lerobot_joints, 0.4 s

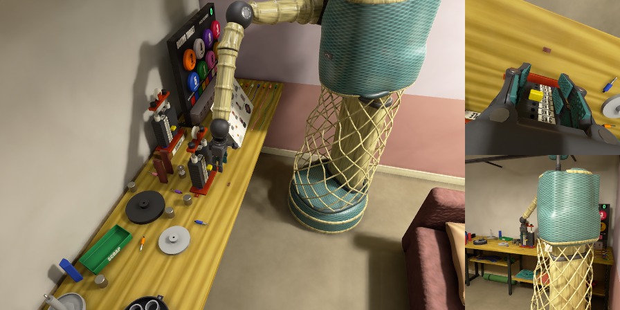R joints 105 -5 28 76 -53 -39 99, 824 55 143, 8 -6 -100, 68 73 1, 54. Torso joints 835. Base. Camera 1154 1056 1194, -27 -67 -69, -90 43 -7
{"j1.pos": 104.6, "j2.pos": -5.2, "j3.pos": 27.8, "j4.pos": 76.1, "j5.pos": -52.5, "j6.pos": -38.6, "j7.pos": 99.1, "grip.pos": 48, "t1.pos": 835.4, "forward.pos": 0.0, "left.pos": 0.0, "turn_left.pos": 0.0}

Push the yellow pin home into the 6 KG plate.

{"j1.pos": 111.7, "j2.pos": -6.7, "j3.pos": 30.1, "j4.pos": 83.3, "j5.pos": -51.4, "j6.pos": -39.6, "j7.pos": 103.3, "grip.pos": 48, "t1.pos": 835.4, "forward.pos": 0.0, "left.pos": 0.0, "turn_left.pos": 0.0}
